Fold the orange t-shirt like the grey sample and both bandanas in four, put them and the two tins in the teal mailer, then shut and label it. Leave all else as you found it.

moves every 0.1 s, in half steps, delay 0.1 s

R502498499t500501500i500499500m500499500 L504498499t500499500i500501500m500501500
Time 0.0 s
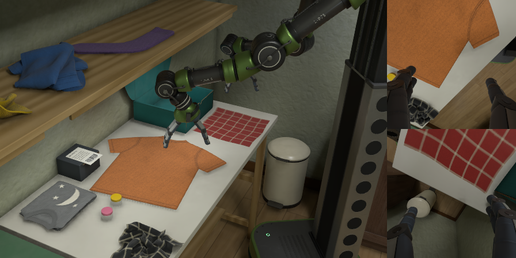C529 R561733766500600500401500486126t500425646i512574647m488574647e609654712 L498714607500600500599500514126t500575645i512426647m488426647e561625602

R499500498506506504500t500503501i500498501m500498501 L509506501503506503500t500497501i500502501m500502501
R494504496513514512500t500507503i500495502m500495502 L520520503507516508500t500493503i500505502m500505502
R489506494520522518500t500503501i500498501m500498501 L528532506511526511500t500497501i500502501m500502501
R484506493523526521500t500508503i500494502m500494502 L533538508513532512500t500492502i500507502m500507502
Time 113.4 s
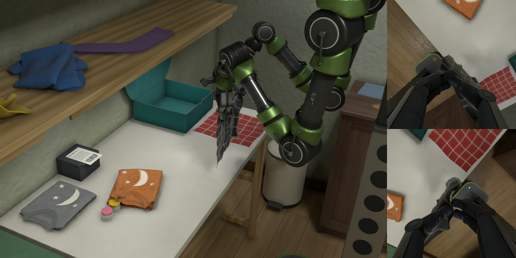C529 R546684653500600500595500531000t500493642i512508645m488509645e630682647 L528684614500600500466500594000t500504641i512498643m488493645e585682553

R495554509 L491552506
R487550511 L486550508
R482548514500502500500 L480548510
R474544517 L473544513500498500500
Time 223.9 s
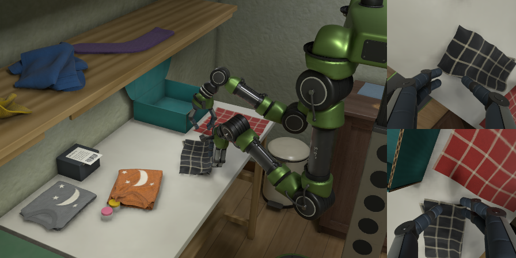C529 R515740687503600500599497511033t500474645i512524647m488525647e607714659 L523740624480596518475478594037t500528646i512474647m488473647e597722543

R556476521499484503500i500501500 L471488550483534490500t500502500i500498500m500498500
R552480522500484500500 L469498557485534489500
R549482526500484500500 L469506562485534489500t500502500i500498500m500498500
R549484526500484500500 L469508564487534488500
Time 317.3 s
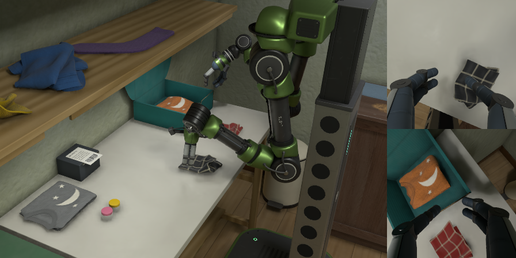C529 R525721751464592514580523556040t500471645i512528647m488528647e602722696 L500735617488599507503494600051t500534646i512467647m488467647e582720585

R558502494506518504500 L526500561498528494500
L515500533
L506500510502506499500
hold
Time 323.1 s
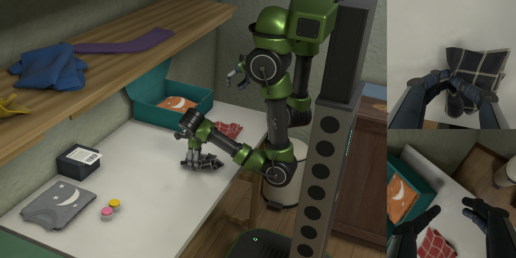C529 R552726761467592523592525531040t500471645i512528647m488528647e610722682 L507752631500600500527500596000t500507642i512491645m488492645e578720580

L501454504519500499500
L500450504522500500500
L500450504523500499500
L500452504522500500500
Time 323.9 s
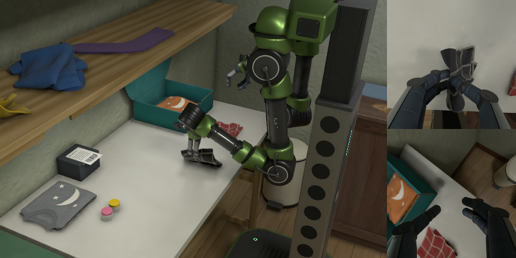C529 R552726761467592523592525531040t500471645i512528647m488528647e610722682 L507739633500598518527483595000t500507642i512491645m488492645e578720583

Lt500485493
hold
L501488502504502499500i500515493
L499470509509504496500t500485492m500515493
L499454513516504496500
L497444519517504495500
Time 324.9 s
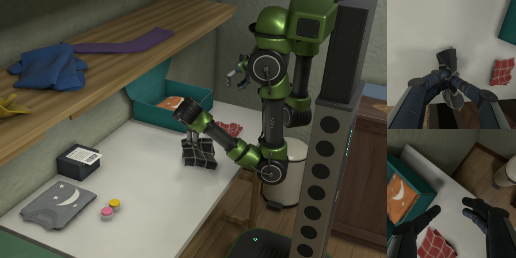C529 R552726761467592523592525531040t500471645i512528647m488528647e610722682 L506728637504595531529470591000t500507642i512491646m488492645e572722585

L489440537521504487500
L487440542523504487500
L484440547522504485500
L485440549522504485500
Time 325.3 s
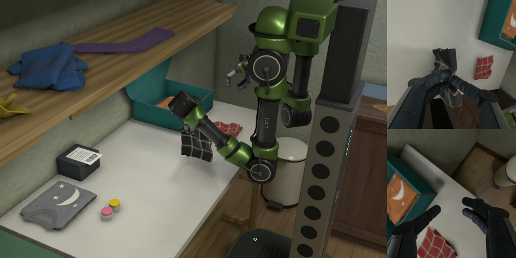C529 R552726761467592523592525531040t500471645i512528647m488528647e610722682 L504719642510591540530459586000t500507642i512491646m488492645e563722588

L488450539519504488500
L493468524
hold
hold
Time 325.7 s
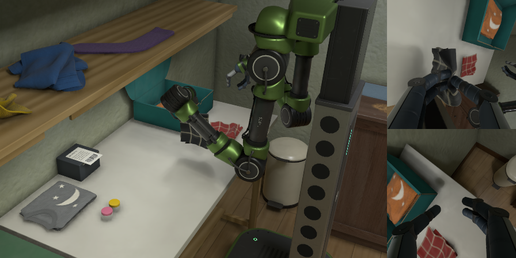C529 R552726761467592523592525531040t500471645i512528647m488528647e610722682 L502709650518585550528447580000t500507642i512491646m488492645e554722590

hold
L502500499
hold
hold
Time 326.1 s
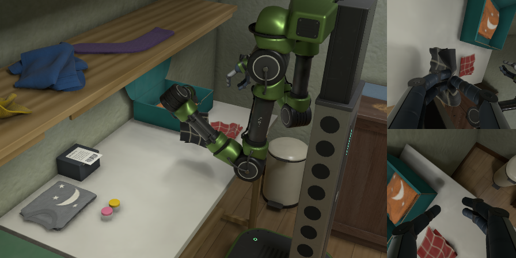C529 R552726761467591523592525531040t500471645i512528647m488528647e610722682 L502709651518584551528446579000t500507642i512491646m488492645e554722590

L502500499
hold
L502500499
hold
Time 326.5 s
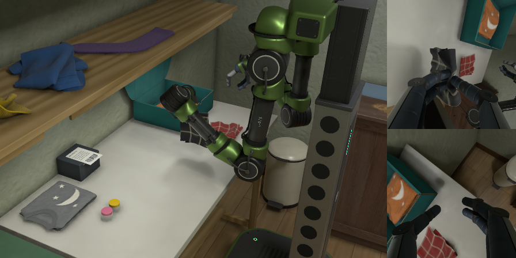C529 R552726761467592523592525531040t500471645i512528647m488528647e610722682 L502709651518584551528446579000t500507642i512491646m488492645e554722590

hold
hold
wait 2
L494488524507502497500
L487476548515502494500
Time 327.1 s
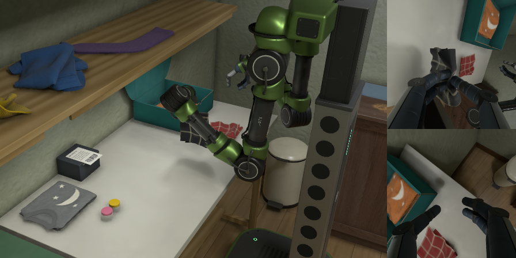C529 R552726761467592523592525531040t500471645i512528647m488528647e610722682 L502709651518584551528446579000t500507642i512491646m488492645e554722590

L480466568520502492500
R502500499 L478464573522502491500
L479464577522502491500
L478468580523502493500
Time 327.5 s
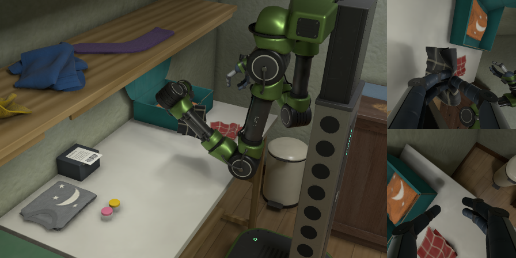C529 R552726761467592523592525531040t500471645i512528647m488528647e610722682 L499705661522578558527438573000t500507642i512491646m488492645e548722592

L478472586519502494500
L476478591514502497500
L476484598509502496500
L476490602507502497500
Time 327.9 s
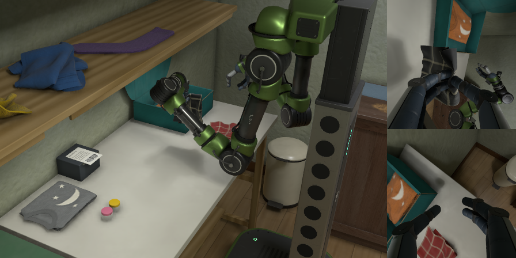C529 R552726761467591523592525531040t500471645i512528647m488528647e610722682 L495700675526571566525429566000t500507642i512491646m488492645e541720597

L475492605506502498500
L475492605506502498500
L475492605506502500500
L475494605506502500500
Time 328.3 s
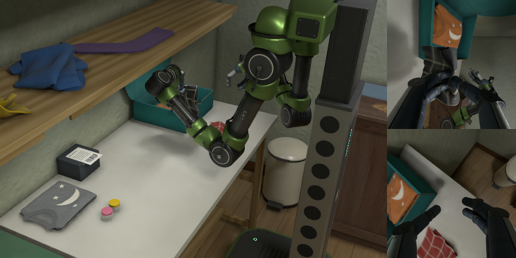C529 R552726761467592523592525531040t500471645i512528647m488528647e610722682 L490698692528568568525427563000t500507642i512491646m488492645e533717604

L477496606
L480498607
L482498611
L482498612500500500500
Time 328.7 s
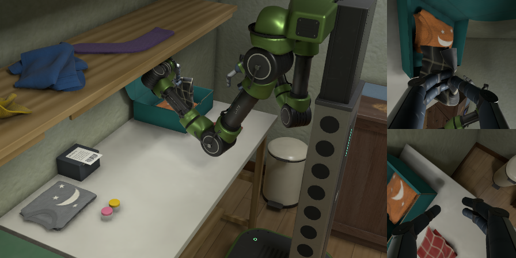C529 R552726761467592523592525531040t500471645i512528647m488528647e610722682 L485698710529566569526425561000t500507642i512491646m488492645e526712614

L482500612
L484500612
L486502607499502503500
R501498497 L489506603
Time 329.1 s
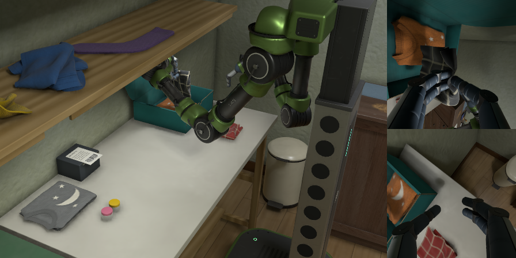C529 R552726761467592523592525531040t500471645i512528647m488528647e610722682 L482698727530566569526425561000t500507642i512491646m488492645e520705625

L495514597491500506500
L501522590482500509500
L508530579477498511500
L511538567473500513500
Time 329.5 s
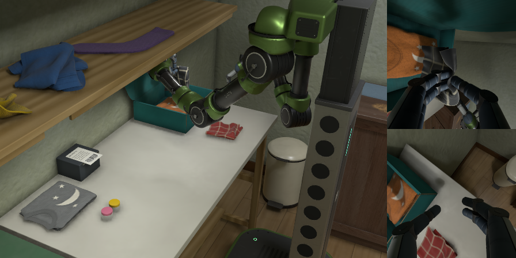C529 R552726761467592523592525531040t500471645i512528647m488528647e610722682 L480700744530569566527427563000t500507642i512491646m488492645e516696636

L514550551470500516500
L511554539468500517500
L509540522477498511500
L504520509488498507500
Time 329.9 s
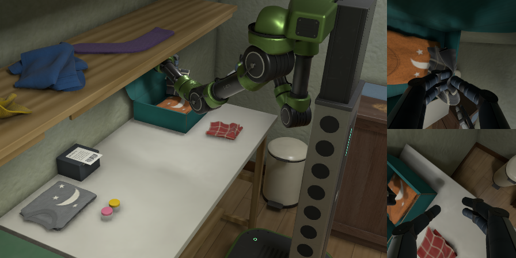C529 R552726761467592523592525531040t500471645i512528647m488528647e610722682 L482709756523582552533443575000t500507642i512491646m488492645e515688646

L503506501
hold
hold
hold
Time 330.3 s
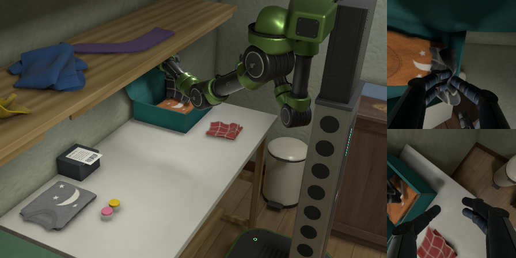C529 R552726761467592523592525531040t500471645i512528647m488528647e610722682 L482712757521586547534448578000t500507642i512491646m488492645e515686648

hold
hold
L500496496
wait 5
L500504494494500502500
L497512488489500504500
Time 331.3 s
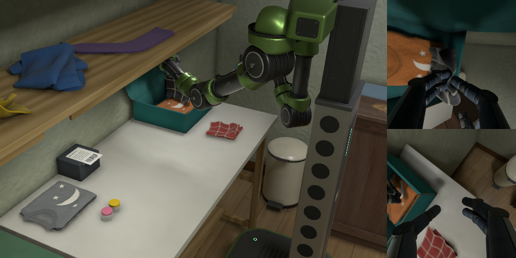C529 R552726761467592523592525531040t500471645i512528647m488528647e610722682 L482712757520586547534448579000t500507642i512491646m488492645e516686648

L497520486485500506500
L493522483484500508500
L493524481486500508500
L492524480488500507500
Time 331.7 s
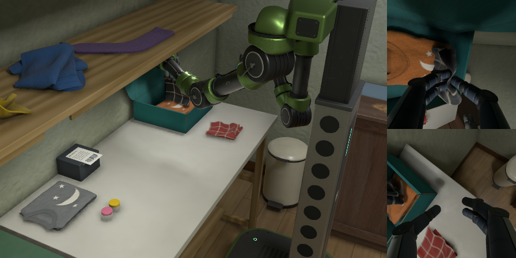C529 R552726761467592523592525531040t500471645i512528647m488528647e610722682 L481715755517590540536456582000t500507642i512491646m488492645e515685649

L490524476487500505500
L489526472487500505500
L487526468487500505500
L487528467485500506500
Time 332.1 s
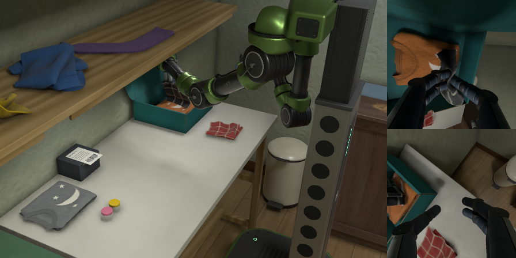C529 R552726761467592523592525531040t500471645i512528647m488528647e610722682 L479720751515593533537463585000t500507642i512491646m488492645e515686649

L484528465484500508500
L484530465484500508500
L483532464484500508500
L483534464483500507500
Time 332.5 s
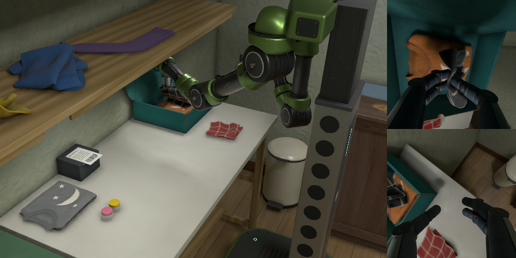C529 R552726761467592523592525531040t500471645i512528647m488528647e610722682 L477725746511596525538473588000t500507642i512491646m488492645e515686648

L485536461483500507500
L485536463483500507500
L486538465484500508500
L487536468482500509500
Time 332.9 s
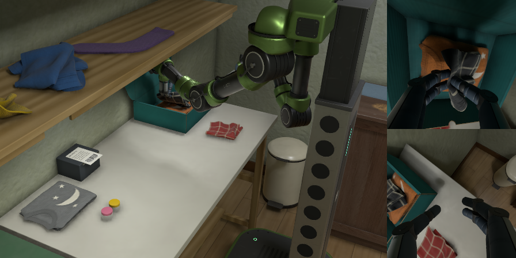C529 R552726761467592523592525531040t500471645i512528647m488528647e610722682 L474731740507598516539483590000t500507642i512491646m488492645e515687647

L489536472484500508500
L490534476484500508500
L492532480485500506500
L493530483489500504500
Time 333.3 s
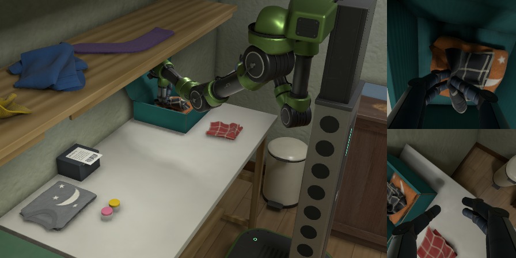C529 R552726761467592523592525531040t500471645i512528647m488528647e610722682 L472737735503600506540493592000t500507642i512491646m488492645e515688647

L495528487491500504500
L497524488493500505500
L499516492
hold
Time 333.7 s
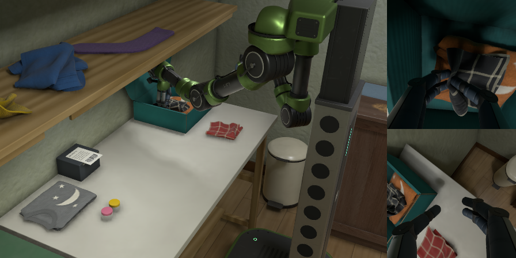C529 R552726761467592523592525531040t500471645i512528647m488528647e610722682 L471742734500600501540499592000t500507642i512491646m488492645e515687647

L500502496498500501500
hold
hold
hold
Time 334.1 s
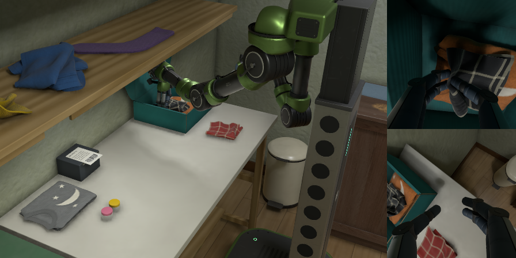C529 R552726761467592523592525531040t500471645i512528647m488528647e610722682 L471743733500600500540500592000t500507642i512491646m488492645e515687647

L501504497
L501512497
L499512496t500490496i500511495m500510496
Lt500502501i500500499m500500499
L499500496t500511503i500492500m500491501
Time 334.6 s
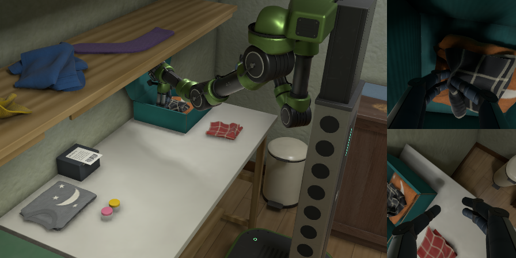C529 R552726761467592523592525531040t500471645i512528647m488528647e610722682 L471745733500600500540500592000t500507642i512491646m488492645e515687648

Lt500513503i500490501m500490501
hold
Lt500505501i500496501
Lt500501500
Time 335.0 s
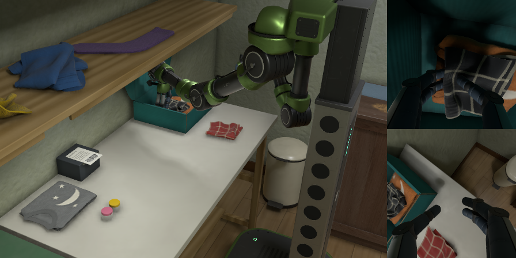C529 R552726761467592523592525531040t500471645i512528647m488528647e610722682 L470745733500600500540500592019t500519645i512483646m488482646e515687647

Lt500504500i500496500m500496500
hold
L500496496t500504500i500495500m500496500
L500494496t500505500i500494500m500495500
L500492496
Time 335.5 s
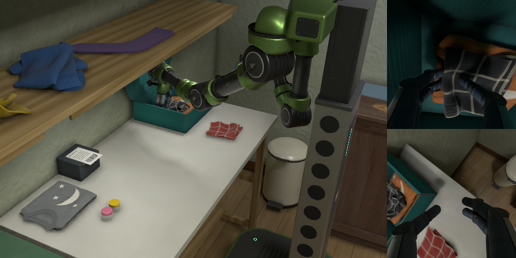C529 R552726761467592523592525531040t500471645i512528647m488528647e610722682 L470745733500600500540500592027t500523645i512479647m488478646e515687647

L500486496t500503500m500496500
L500480496t500502500i500498500
L500476496
L500470496t500502500i500498500m500498500
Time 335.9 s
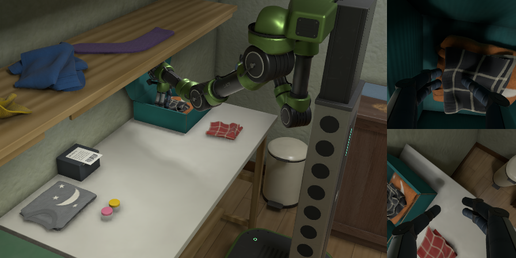C529 R552726761467592523592525531040t500471645i512528647m488528647e610722682 L470744733500600500540500592036t500527645i512474647m488474646e515687647

L503454497505500502500
L507436497510498504500
L509424496513498506500t500501500i500499500m500499500
L509422496513498506500
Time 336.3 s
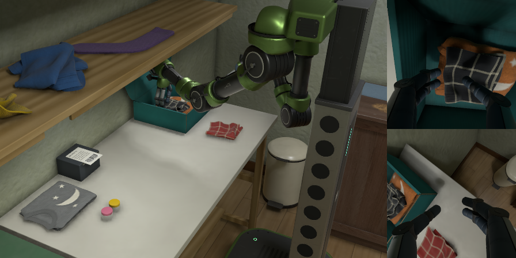C529 R552726761467592523592525531040t500471645i512528647m488528647e610722682 L470737733499600502539499592040t500529645i512472647m488472647e516688646

L507442497
hold
L501488497501500502500
hold
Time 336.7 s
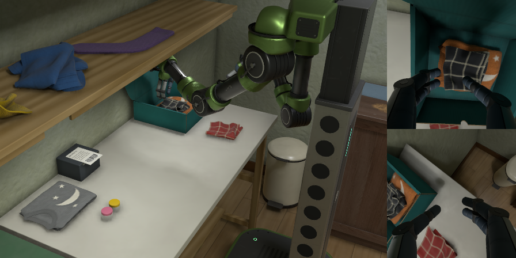C529 R552726761467592523592525531040t500471645i512528647m488528647e610722682 L472727732496600507539495592041t500530645i512472647m488472647e517691644

L501496497
hold
hold
L522496485
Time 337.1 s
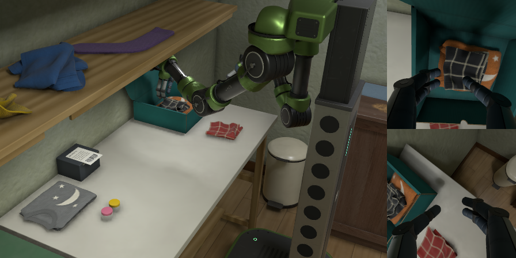C529 R552726761467592523592525531040t500471645i512528647m488528647e610722682 L472726733496600507539495592041t500530645i512472647m488472647e518691644

L545492472503498501500
L565492459
L577490450503496503500
L586492445501494502500
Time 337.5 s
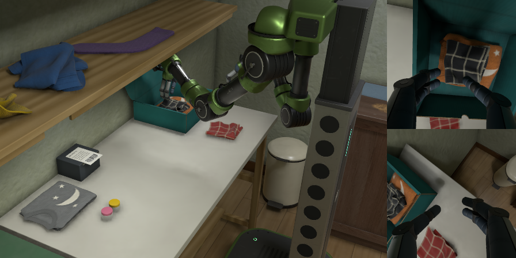C529 R552726761467592523592525531040t500471645i512528647m488528647e610722682 L477725729495600508538494592041t500530645i512472647m488472647e522696641

L593494442500494500500
L598498437499492498500
L603502435499492496500
L605506433499492496500
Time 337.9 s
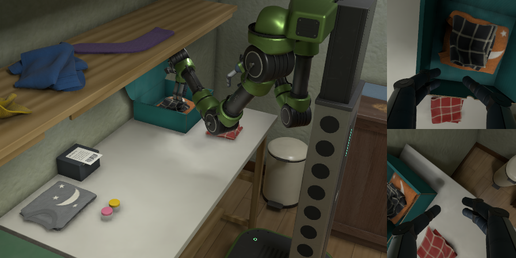C529 R552726761467592523592525531040t500471645i512528647m488528647e610722682 L492725721494599509535494593041t500530645i512472647m488472647e531706633

L604512431499492496500
L600524432496494495500
L596534434494494496500
L593544437491496495500
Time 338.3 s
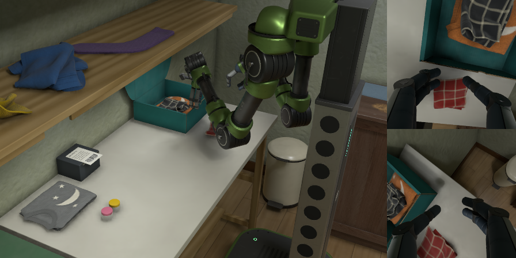C529 R552726761467592523592525531040t500471645i512528647m488528647e610722682 L507726711495600508531494595041t500530645i512472647m488472647e542714622

L590550439490496496500
L588556439489496494500
L581556444491496493500
L559540459
